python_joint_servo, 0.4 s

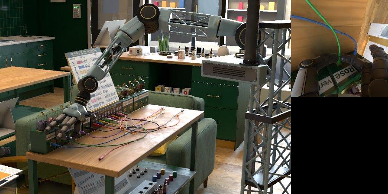R joints -26 79 39 76 -35 16 -42, 554 731 921, -5 53 -85, -24 82 52, 3, tips 0 -14 158, 30 98 175, 0 12 160, -30 117 164. Torso joints 752. Base. Camera -1013 1938 1569, 65 -73 -22, -74 -67 2
arm.servo_j([-0.456, 1.371, 0.678, 1.326, -0.613, 0.277, -0.728])
arm.gripper.move(0.003)
arm.move_thumb(0.000, -0.014, 0.158)
arm.move_index(0.030, 0.098, 0.175)
arm.move_middle(0.000, 0.012, 0.160)
arm.move_ring(-0.030, 0.117, 0.164)
torso.move(0.752)
base.move(0.000, 0.000, 0.000)

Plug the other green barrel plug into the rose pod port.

arm.servo_j([-0.456, 1.390, 0.693, 1.276, -0.611, 0.325, -0.747])
arm.gripper.move(0.000)
arm.move_thumb(0.000, 0.001, 0.148)
arm.move_index(0.030, 0.095, 0.176)
arm.move_middle(0.000, -0.012, 0.144)
arm.move_ring(-0.030, 0.109, 0.169)
